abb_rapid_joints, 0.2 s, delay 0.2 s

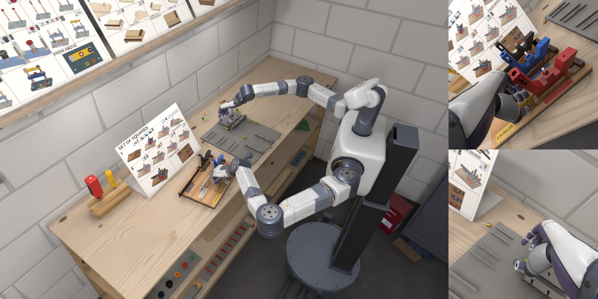R joints 85 38 -85 73 69 -54 51, 733 -198 103, 3 25 -97, 100 -10 0, 20, tips 15 22 124, 15 71 125, 6 44 74, -10 40 66, -21 39 59. L joints 84 51 -94 106 54 -54 52, 595 181 47, 3 -2 -100, -96 27 -3, 14, tips 15 -32 124, 21 -62 126, 4 -61 125, -12 -61 122, -28 -64 109. Torso joints 668. Base. Camera 216 1123 1253, 26 -67 -70, -93 -36 -1
T_ROB_R: MoveAbsJ [85.1,38.1,-85.3,73.4,68.7,-54.2,51.1], vmax, fine, tool0;
T_ROB_R: g_MoveTo 20.4;
T_ROB_R: Set_thumb [15.0,22.0,124.1];
T_ROB_R: Set_index [14.9,71.2,124.9];
T_ROB_R: Set_middle [6.2,43.5,74.1];
T_ROB_R: Set_ring [-9.7,39.9,65.8];
T_ROB_R: Set_little [-21.0,38.6,59.2];
T_ROB_L: MoveAbsJ [84.1,51.2,-94.4,106.2,54.4,-54.2,51.7], vmax, fine, tool0;
T_ROB_L: g_MoveTo 14.3;
T_ROB_L: Set_thumb [14.8,-32.4,124.0];
T_ROB_L: Set_index [21.1,-62.1,125.5];
T_ROB_L: Set_middle [3.5,-61.3,125.2];
T_ROB_L: Set_ring [-12.0,-61.5,121.7];
T_ROB_L: Set_little [-28.0,-63.7,109.4];
Set_torso [667.7];
Set_base [0.0,0.0,0.0];

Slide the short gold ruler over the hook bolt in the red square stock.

T_ROB_R: MoveAbsJ [85.1,38.1,-85.3,73.4,68.7,-54.2,51.0], vmax, fine, tool0;
T_ROB_R: Set_thumb [15.2,21.2,124.0];
T_ROB_R: Set_index [14.7,70.9,124.8];
T_ROB_R: Set_middle [6.1,43.7,73.8];
T_ROB_R: Set_ring [-9.8,39.9,65.7];
T_ROB_R: Set_little [-21.1,38.8,58.8];
T_ROB_L: MoveAbsJ [85.2,54.4,-95.6,105.3,57.2,-51.5,47.6], vmax, fine, tool0;
T_ROB_L: g_MoveTo 14.8;
T_ROB_L: Set_thumb [14.8,-32.1,124.0];
T_ROB_L: Set_index [21.0,-62.0,125.6];
T_ROB_L: Set_middle [3.6,-61.4,125.3];
T_ROB_L: Set_ring [-12.0,-61.7,121.7];
T_ROB_L: Set_little [-27.9,-63.8,109.4];
